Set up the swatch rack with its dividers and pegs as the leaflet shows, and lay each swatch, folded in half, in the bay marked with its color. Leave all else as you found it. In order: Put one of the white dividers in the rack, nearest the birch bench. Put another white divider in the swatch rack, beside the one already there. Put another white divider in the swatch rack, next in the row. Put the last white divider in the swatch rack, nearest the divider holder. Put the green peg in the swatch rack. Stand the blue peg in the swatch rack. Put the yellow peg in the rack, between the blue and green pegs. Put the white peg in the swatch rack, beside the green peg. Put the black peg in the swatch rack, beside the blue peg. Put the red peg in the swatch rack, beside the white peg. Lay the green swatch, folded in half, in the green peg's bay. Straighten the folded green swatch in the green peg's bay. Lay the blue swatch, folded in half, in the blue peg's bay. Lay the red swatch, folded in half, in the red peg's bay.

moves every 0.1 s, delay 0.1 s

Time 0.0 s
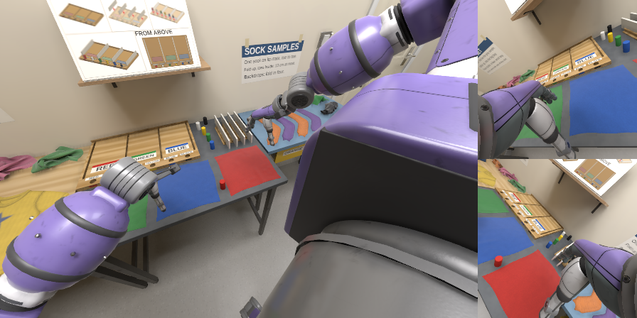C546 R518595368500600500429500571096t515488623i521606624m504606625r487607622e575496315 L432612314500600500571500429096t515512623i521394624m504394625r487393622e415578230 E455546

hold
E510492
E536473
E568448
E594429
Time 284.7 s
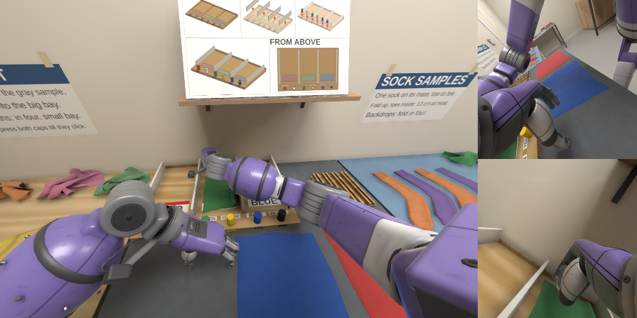C535 R467605384480589542479454586000t521544580i517547624m506543574r490540566e551576310 L485600289501600500401501490066t515494624i523413625m506413626r490460566e412578241 E472536

R506487490500500499500e510494503
R502496497
hold
hold
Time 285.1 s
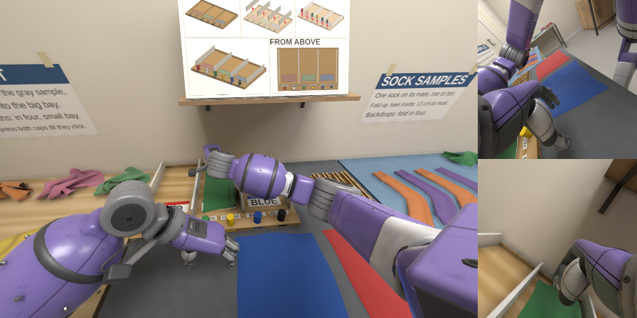C535 R470599380482589542478454586000t521544580i517548624m506543574r490540566e556574311 L485600289501600500401501490066t515494624i523413625m506413626r490460566e412578241 E472536

hold
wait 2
R498503503
R496507506
R495512510500500501500
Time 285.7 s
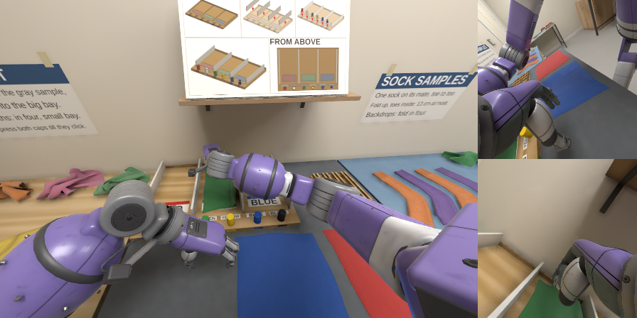C535 R470600381482589542478454586000t521544580i517548624m506543574r490540566e555574311 L485600288500600500401500490066t515494624i523413625m506413626r490460566e412578241 E472536

R494514513500500502500
R493516513
R492516513500500502500
R493517511
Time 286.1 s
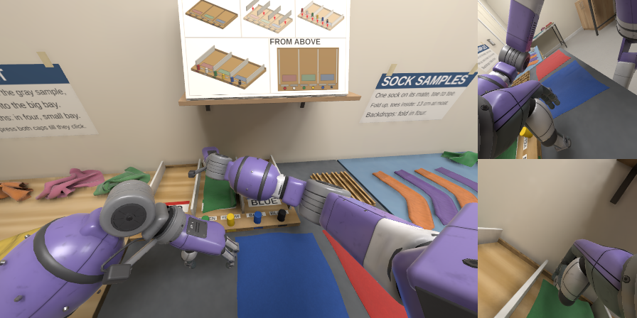C535 R467607386480589542479454586000t521544580i517548624m506543574r490540566e551575311 L485600288500600500401500490066t515494624i523413625m506413626r490460566e412578241 E472536

R496518508
R497516504
R498512502
R499507500
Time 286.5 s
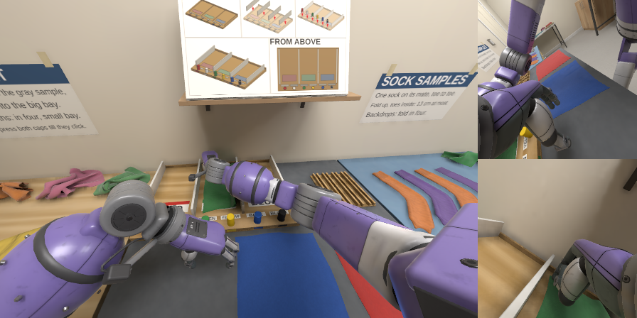C535 R465614389479588542479454586000t521544580i517548624m506543574r490540566e546577309 L485600288500600500401500490066t515494624i523413625m506413626r490460566e412578241 E472536

hold
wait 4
R500501500
hold
R501502501
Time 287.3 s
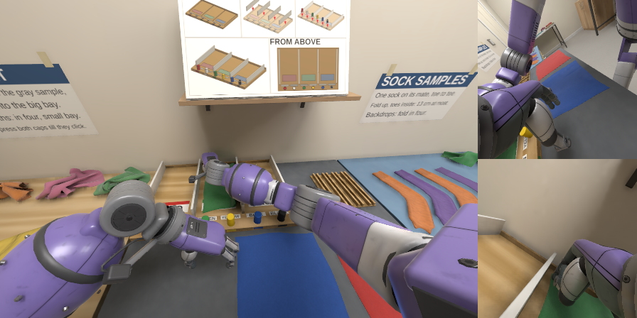C535 R465615389479588542479454586000t521544580i517548624m506543574r490540566e545578309 L485600288501600500401500490066t515494624i523413625m506413626r490460566e412578241 E472536

R503502501
R505501502i500499500
R506501502
R506502502
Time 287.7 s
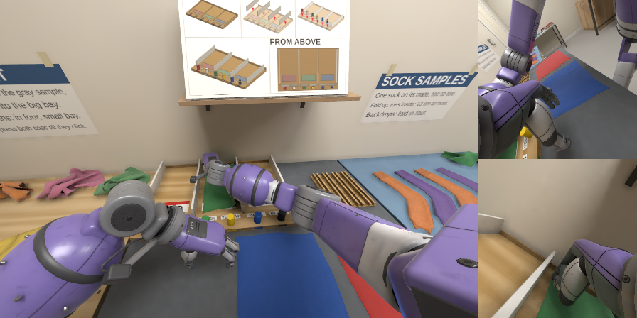C535 R466615389479588542479454586000t521544580i517548624m506543574r490540566e546578309 L485600288501600500401501490066t515494624i523413625m506413626r490460566e412578241 E472536

R506502502
R506501502
R506501503
R506501503
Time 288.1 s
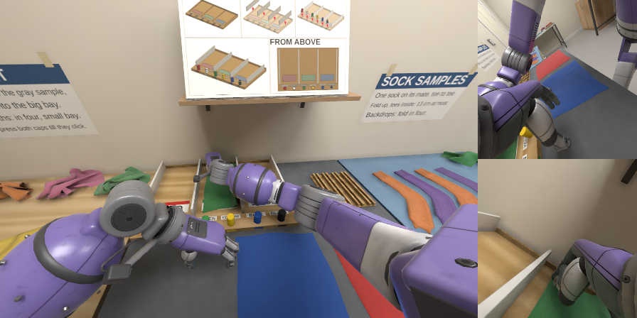C535 R468615390479588542479454586000t521544580i517548625m506543574r490540566e548578309 L485600289501600500401501490066t515494624i523413625m506413626r490460566e412578241 E472536

R506501502
R505501502
R505501502
R506501502
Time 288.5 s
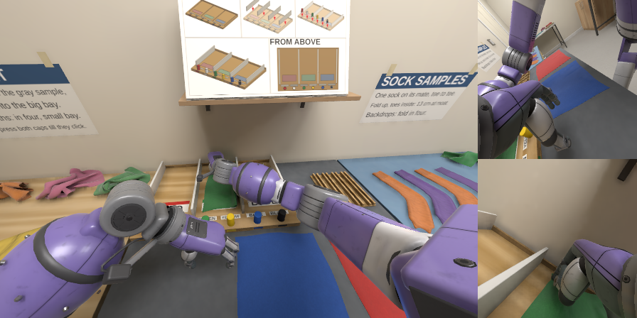C535 R470615391479588542479454586000t521544580i517548624m506543574r490540566e550578309 L485600288501600500401501490066t515494624i523413625m506413626r490460566e412578241 E472536

R506501502
R504501502
R502501501
hold
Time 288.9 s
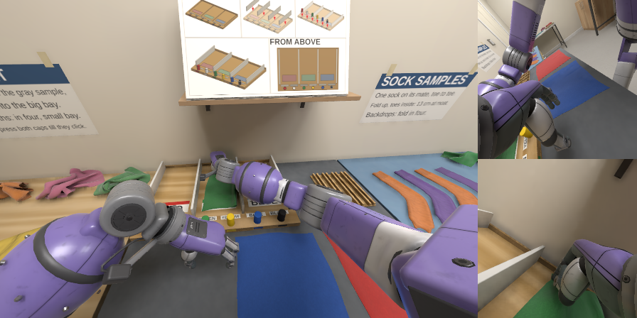C535 R473615392479588542479454586000t521544580i517548624m506543574r490540566e551578309 L485600289501600500401501490066t515494624i523413625m506413626r490460566e412578241 E472536

hold
hold
R501494500
R502488498
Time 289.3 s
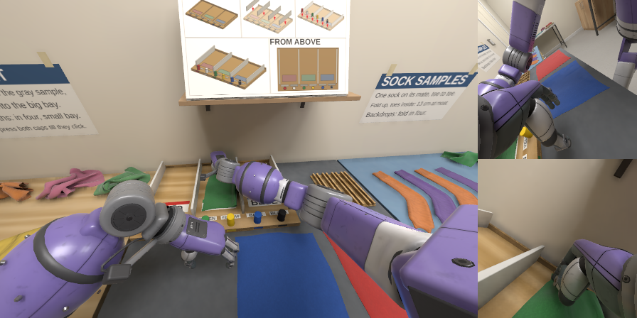C535 R473615392479588542479454586000t521544580i517548624m506543574r490540566e551578309 L485600289501600500401501490066t515494624i523413625m506413626r490460566e412578241 E472536

R505487495
R508490491
R510492490
R510492490
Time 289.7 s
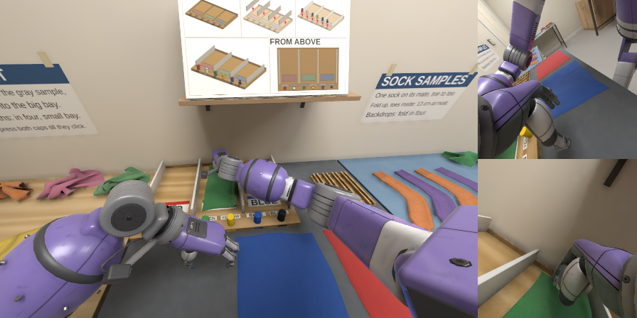C535 R476610389479588542479454586000t521544580i517547624m506543574r490540566e556577309 L485600288501600500401501490066t515494624i523413625m506413626r490460566e412578241 E472536

R506496494
hold
R499500500
hold
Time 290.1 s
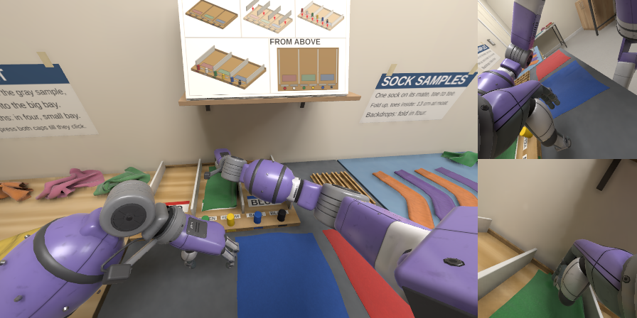C535 R478609387479588542479454586000t521544580i517547624m506543574r490540566e560577308 L485600289501600500401501490066t515494624i523413625m506413626r490460566e412578241 E472536

hold
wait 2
R497501500
R493502500
R488504500499499500500
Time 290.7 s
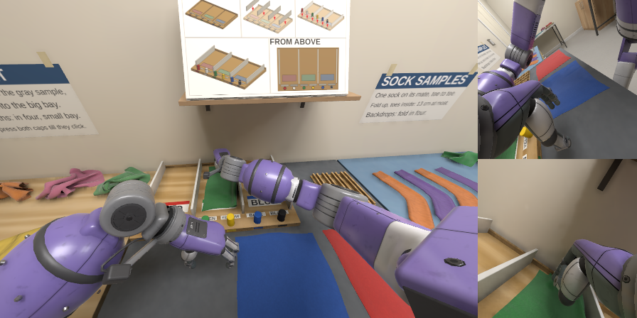C535 R477609387479588542479454586000t521544580i517547624m506543574r490540566e559577308 L485600288500600500401500490066t515494624i523413625m506413626r490460566e412578241 E472536

R486506501
R485508501
R488510501
R493509501
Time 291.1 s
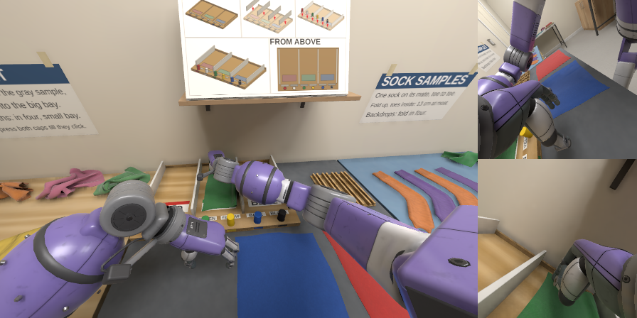C535 R471612387479589541478455587000t521544580i517547624m506543574r490540566e553578309 L485600288500600500401500490066t515494624i523413625m506413626r490460566e412578241 E472536

R497509501
hold
R500502500
hold
